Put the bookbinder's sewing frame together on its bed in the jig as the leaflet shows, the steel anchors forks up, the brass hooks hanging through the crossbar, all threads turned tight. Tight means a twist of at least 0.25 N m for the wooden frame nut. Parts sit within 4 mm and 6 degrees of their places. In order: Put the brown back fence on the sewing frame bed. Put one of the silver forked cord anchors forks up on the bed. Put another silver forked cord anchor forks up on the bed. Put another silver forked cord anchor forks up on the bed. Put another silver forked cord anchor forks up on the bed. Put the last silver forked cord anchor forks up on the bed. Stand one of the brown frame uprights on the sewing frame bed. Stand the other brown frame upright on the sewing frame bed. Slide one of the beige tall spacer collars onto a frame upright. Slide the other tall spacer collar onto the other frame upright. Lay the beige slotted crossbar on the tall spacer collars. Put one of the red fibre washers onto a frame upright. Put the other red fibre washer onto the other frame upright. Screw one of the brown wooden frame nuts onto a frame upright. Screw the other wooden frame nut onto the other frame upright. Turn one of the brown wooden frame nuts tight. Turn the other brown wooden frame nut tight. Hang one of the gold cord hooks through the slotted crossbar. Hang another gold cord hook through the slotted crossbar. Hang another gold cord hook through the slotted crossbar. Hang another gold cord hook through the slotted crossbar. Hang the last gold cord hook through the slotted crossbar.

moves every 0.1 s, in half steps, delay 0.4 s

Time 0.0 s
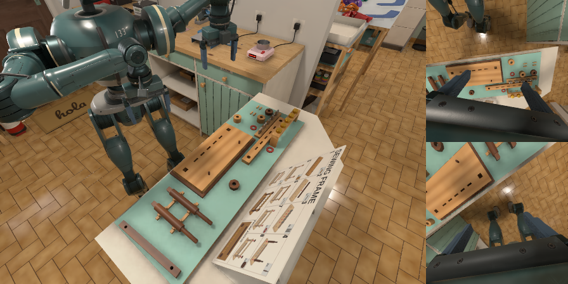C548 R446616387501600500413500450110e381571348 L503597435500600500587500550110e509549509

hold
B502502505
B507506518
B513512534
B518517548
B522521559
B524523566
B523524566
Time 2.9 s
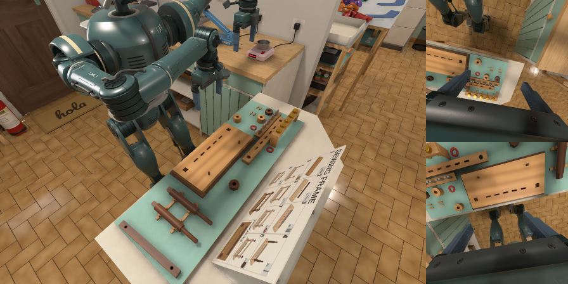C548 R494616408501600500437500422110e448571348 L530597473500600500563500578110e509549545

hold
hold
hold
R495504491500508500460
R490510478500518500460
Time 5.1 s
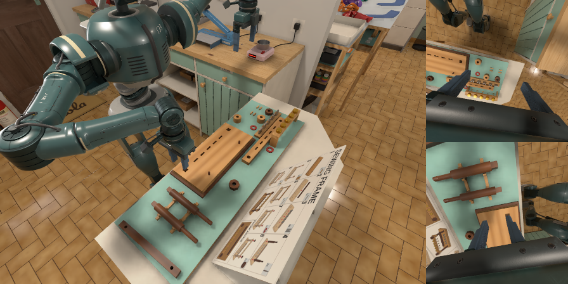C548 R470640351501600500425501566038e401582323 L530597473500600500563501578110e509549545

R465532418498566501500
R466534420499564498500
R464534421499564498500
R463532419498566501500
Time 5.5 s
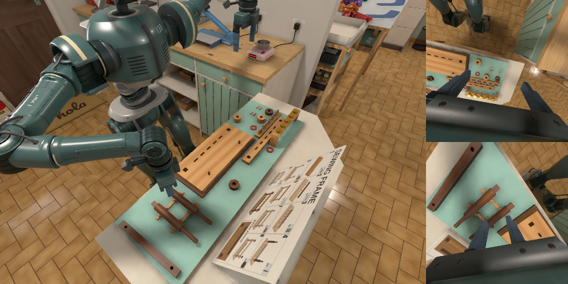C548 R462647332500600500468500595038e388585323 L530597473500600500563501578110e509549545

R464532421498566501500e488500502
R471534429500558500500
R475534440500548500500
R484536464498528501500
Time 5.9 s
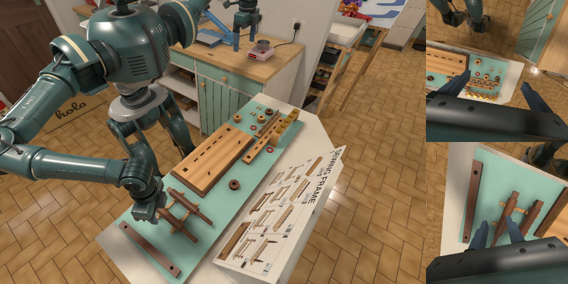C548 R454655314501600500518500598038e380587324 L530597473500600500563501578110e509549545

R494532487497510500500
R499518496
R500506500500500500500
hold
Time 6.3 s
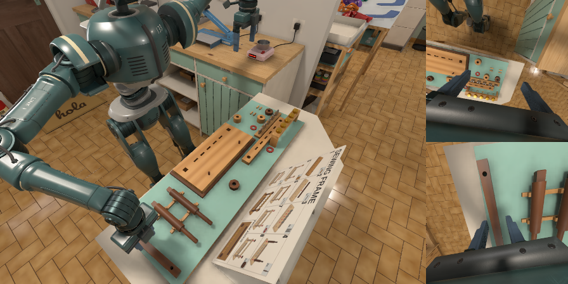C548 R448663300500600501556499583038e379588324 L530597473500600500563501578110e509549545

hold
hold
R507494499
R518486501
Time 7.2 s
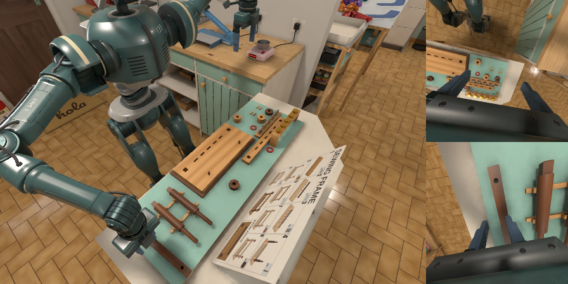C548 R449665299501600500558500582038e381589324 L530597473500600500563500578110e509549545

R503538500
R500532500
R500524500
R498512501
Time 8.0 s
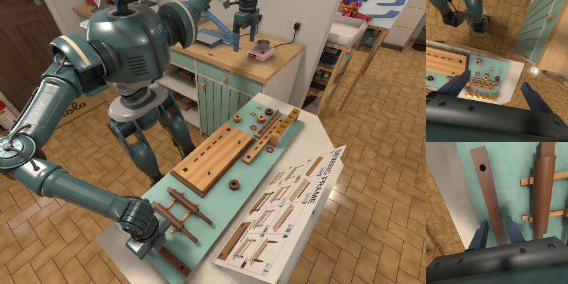C548 R455671299501600500558500582038e387593324 L530597473500600500563500578110e509549545

R500500500500500500500
hold
hold
hold
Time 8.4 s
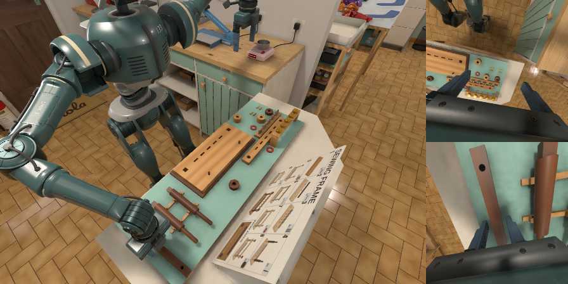C548 R455672299501600499558500581038e387593324 L530597473500600500563500578110e509549545

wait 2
R500484500
R502470506500498500500
R513458523500488500500
R525454544500476500500
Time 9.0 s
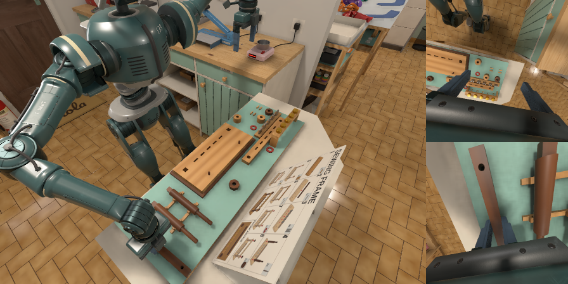C548 R455672299501600499558500581021e387593324 L530597473500600500563500578110e509549545

R539458564500464500500
R548464582500456500500
R553468588500454500500
R555474587501454502500e546490499
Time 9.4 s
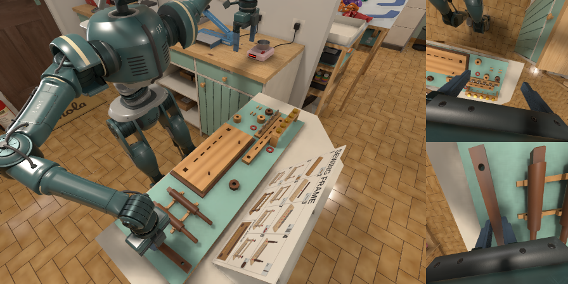C548 R456666301501600499555500583021e386591324 L530597473500600500563500578110e509549545

R556482586501454502500e557488500
R560488588500452500500e562494504
R560492588500454500500
R563496588502454499500
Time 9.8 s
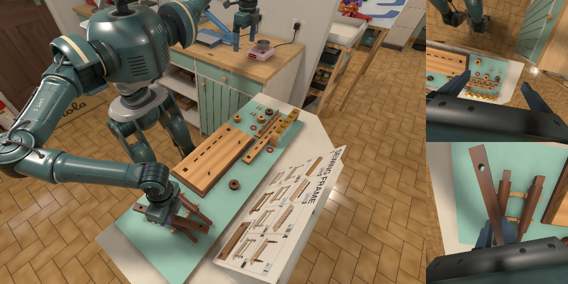C548 R466658318501600498527501596021e391589323 L530597473500600500563500578110e509549545

R562500586502454499500
R561500585500454500500
R562500586500454500500
R562500586500454500500
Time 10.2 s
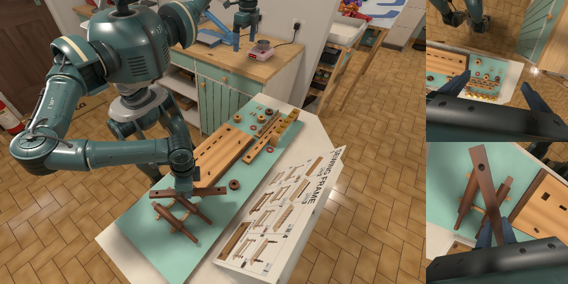C548 R479654338501600499491502600021e405588324 L530597473500600500563500578110e509549545

R563500588500454500500
R561500582500456500500
R553504573502460499500
R542508559502468499500
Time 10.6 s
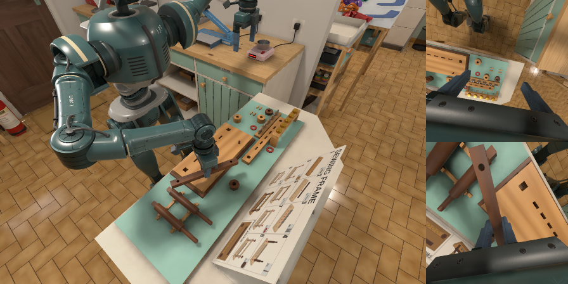C548 R492654357501600499456501590021e423589330 L530597473500600500563500578110e509549545

R526518536500482500500
R510526515500492500500
R503518503
hold
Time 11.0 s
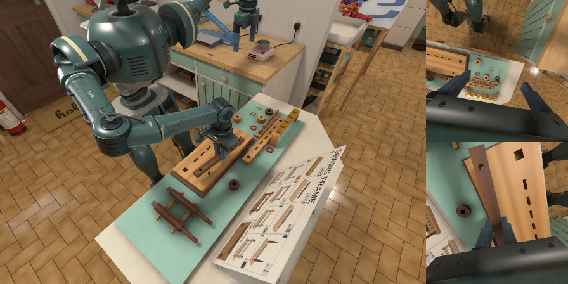C548 R506655375501600499429501570021e439591340 L530597473500600500563500578110e509549545

hold
hold
R500506500
R500512500500502500500
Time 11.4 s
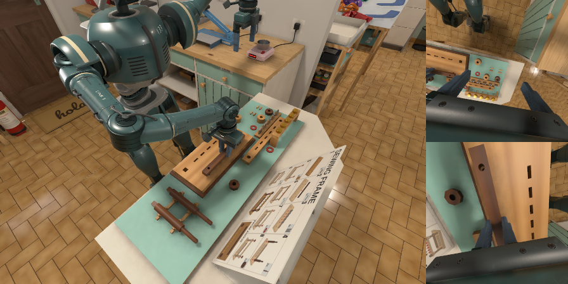C548 R509659380501600500422501563021e444593344 L530597473500600500563500578110e509549545

R500514500
R500512500
R500514500
R500514500
R500512500
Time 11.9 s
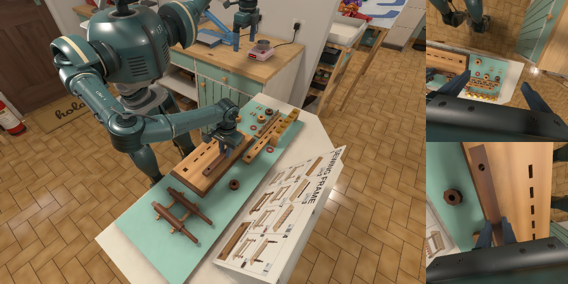C548 R509660380501600500423501563021e444594344 L530597473500600500563500578110e509549545

R500510500
hold
hold
hold
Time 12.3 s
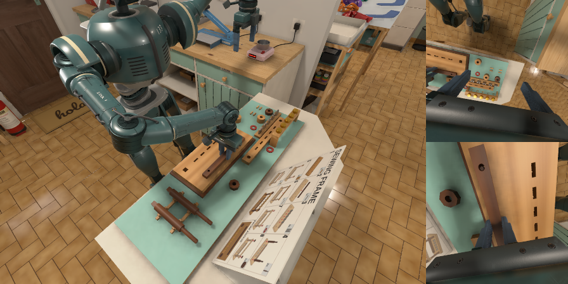C548 R509664380501600500423501564021e444595345 L530597473500600500563500578110e509549545

hold
L504502502498500501500
L510504502496502501500
L517508505493504501500e502520512
L521514506490506503500e501528514
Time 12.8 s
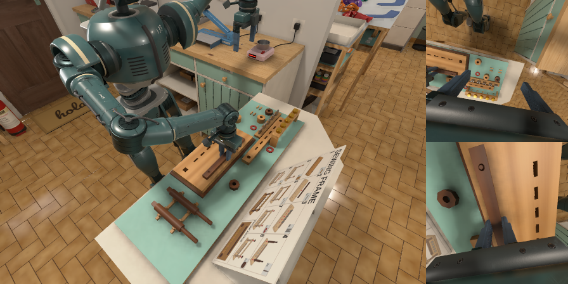C548 R509665380501600500423501564021e444596345 L530597473500600500563500578110e509549545

L526518507488508504500e504542517
R500502500 L531524506487510506500e508552514
L532532502485514504500e512560511
L533540496484518505500e515566506
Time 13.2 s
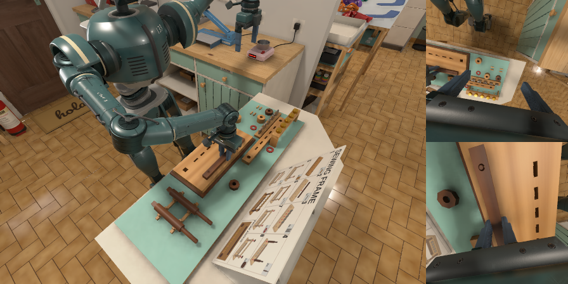C548 R509665380501600500423501564021e444596345 L533598473499600496564504576110e509552546

L534546488484522505500e520570499
L531554478484526505500e527574489
L529558466484530503500e532576479
L525562454486536501500e538576464
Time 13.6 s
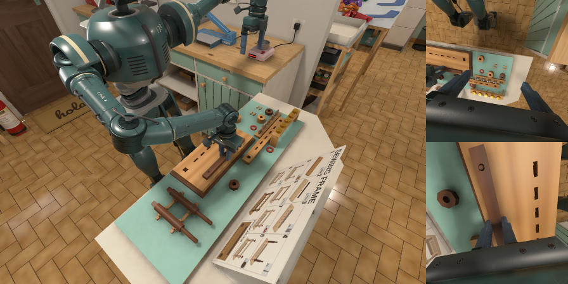C548 R509665380501600500423501564021e444596345 L539604474494599485571515569110e511564549

L519562441489540499500e540564455
L515558429491546495500e545554441
L510554423492548493500e544546434
L503548418495550491500e543532426
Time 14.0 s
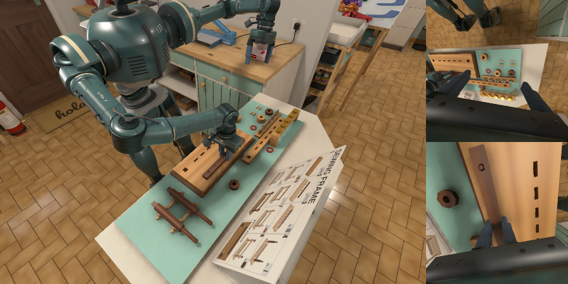C548 R509665380501600500423501564021e444596345 L546617468485596474583526549110e517580546

L502542416498552488500e543520422
L500534418502552486500e540508419
L499528422505552483500e536500417
L498522427506550479500e530492419
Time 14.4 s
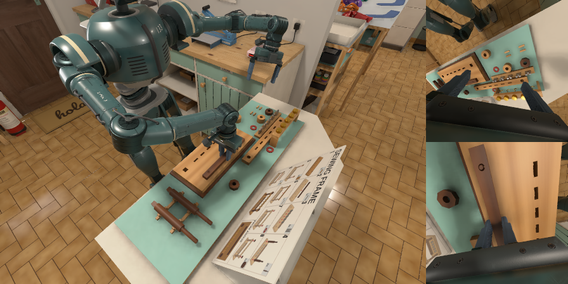C548 R509665380501600500423501564021e444596345 L549629452479594474596525515110e526593534

L501514435506546479500e524486427
L505508445508542481500e519480434
L505504455509536482500e515476442
L504502461509530482500e511474450
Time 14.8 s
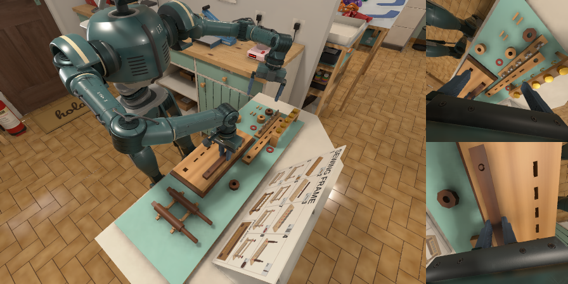C548 R509665380501600500423501564021e444596345 L549637434481597485596515475110e535596515

L505500471507524484500e507478461
L505498481504518489500e503488472
L504498486503512495500e502490480
L502500493502506496500
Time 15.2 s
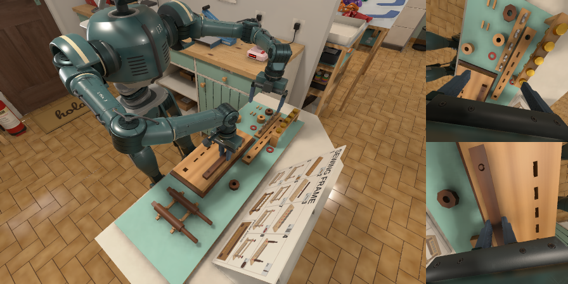C548 R509665380501600500423501564021e444596345 L549638422493600496585504447110e540592500

hold
hold
hold
hold
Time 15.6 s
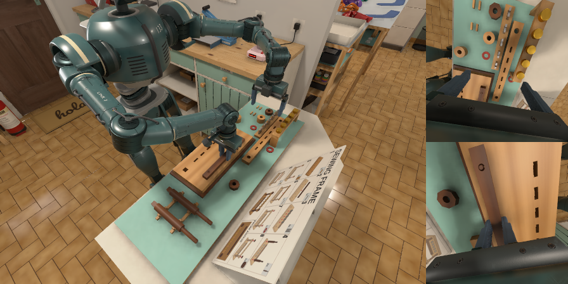C548 R509665380501600500423501564021e444596345 L550638418500600500578500437110e541588493

R500502500500500500513
hold
hold
hold
R500492500 L500492500500500500460
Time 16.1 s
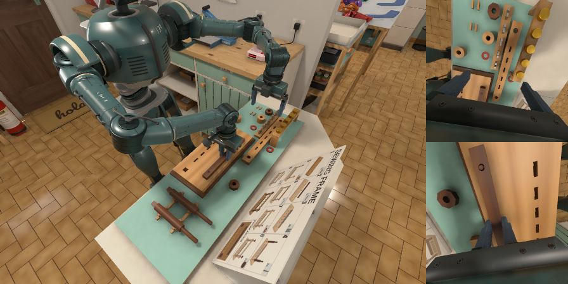C548 R509665380501600500423501564021e444596345 L550638418500600500577500437110e541588493

R500480500 L500480500500500500460
R493464495 L500460500500500500460
R482450487 L500434500500500500460
R465444472 L497414500501500502460
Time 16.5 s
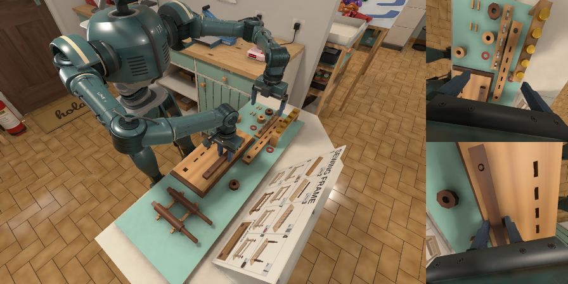C548 R509665380501600500423501564034e444596345 L550638418500600500577500437110e541588493

R441452455 L497400500501500502460
R424460443 L499402498500500500460e498438494
R421462440e416472450 L499420498500500500460e496432498
R420462439 L500456500500500500468e496454501
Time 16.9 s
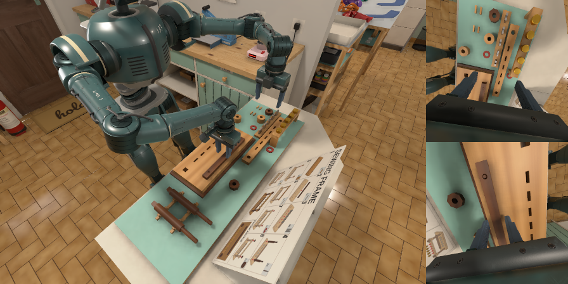C548 R506656378501600500423501564034e442592342 L550627418500600500577500437077e541584492

R420462439 L501510502e499492506
R418464440 L501558502e502518509
R421462440 L502586499
R420462439 L502600499
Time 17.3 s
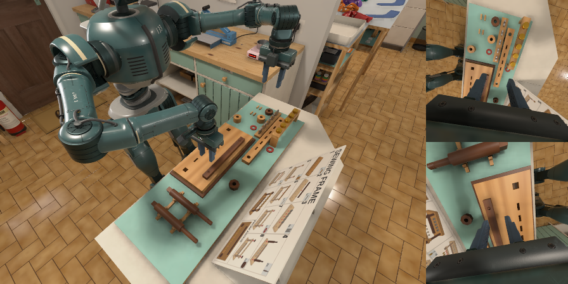C548 R490646366502600499423502564034e426586331 L550607418500600500577500437041e541572490

R420462439 L501606502
R421462440 L501608502
R421462440 L500608500
R420462439 L500602500
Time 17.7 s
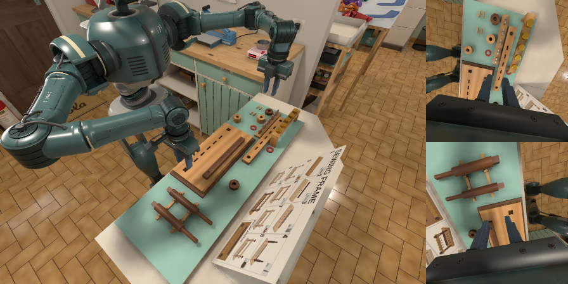C548 R472638352502600499423502564034e404581324 L550621418500600500577500437022e541574492

R419462437 L500594500
R424462441 L500574500
R430466446 L502550499
R442474454 L502528499
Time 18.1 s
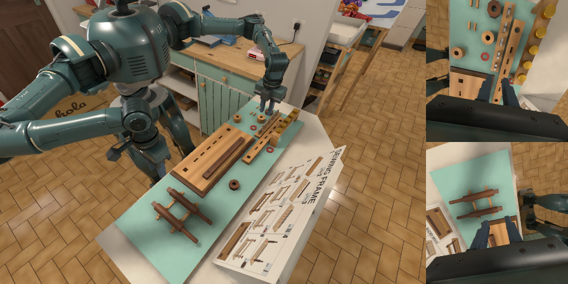C548 R454630338502600499423502563034e382579324 L550645418500600500577500437022e541585493

R461482470 L500512500
R479490484
R492496493
hold
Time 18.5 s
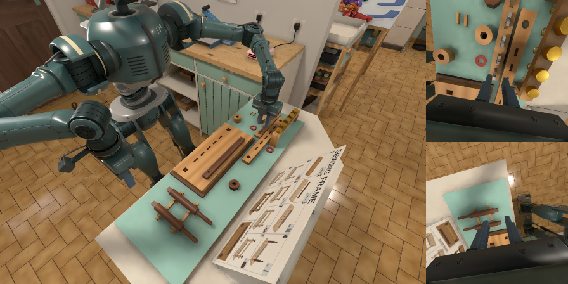C548 R437622325502600499423502564034e363578328 L550660418500600500577500437022e540592492

hold
L496506501
L492516499
L493528501
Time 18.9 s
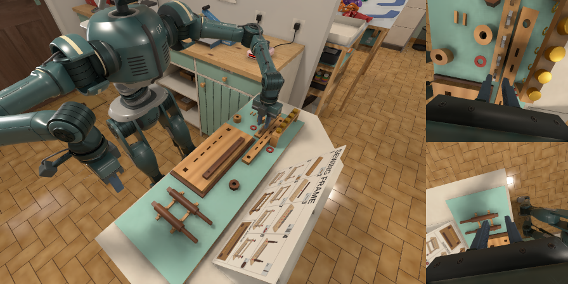C548 R433620322501600499423501563034e359578330 L550661418500600500577500437022e540593492

L497536500
L500530500
L500520500
L500510500
hold
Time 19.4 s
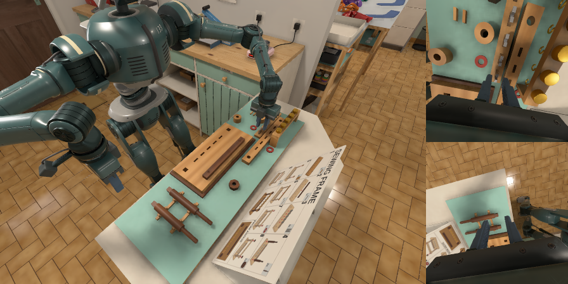C548 R433620322501600499423501563034e359578330 L549664418500600500577500437022e540595492

hold
L500500500500500500478
hold
hold
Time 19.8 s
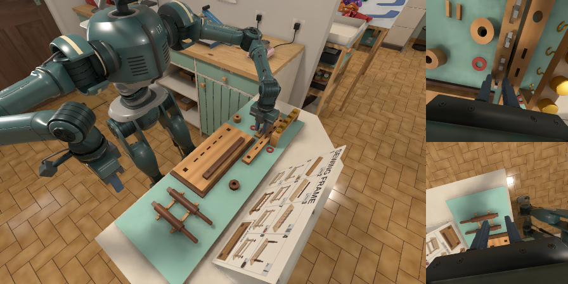C548 R433620322501600499423501563034e359578330 L549669418500600500577500437022e540597491

hold
hold
hold
L500498500
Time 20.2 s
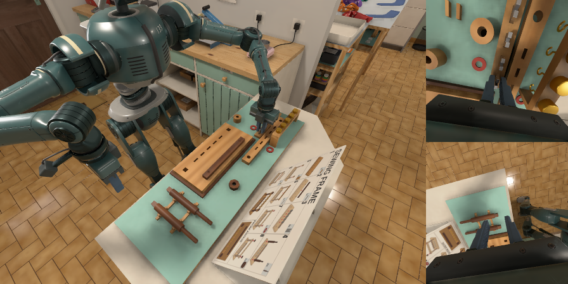C548 R433620322501600499423501563034e359578330 L549669418500600500577500437007e540597491

L500488500
L500474500
L499458498
L493448495
L477452488
L457462475
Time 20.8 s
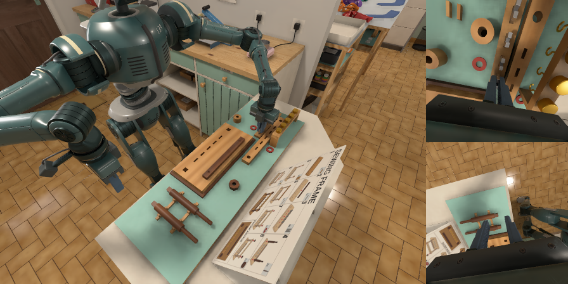C548 R433620322501600499423501563034e359578330 L549668418500600500577500437005e540597491

L436474462e502486468
L421482453
L415484448
L415486448
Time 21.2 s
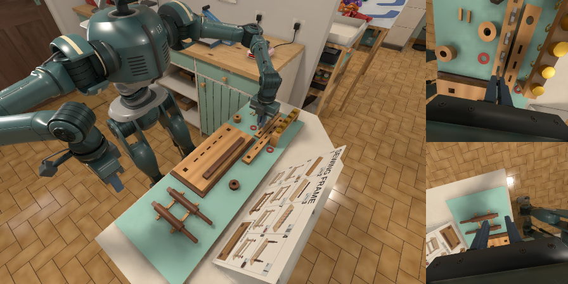C548 R433620322501600499423501563034e359578330 L546658417500600500577500437005e540593491

L413490449
L413494449
L413498449
L413502449e476504429
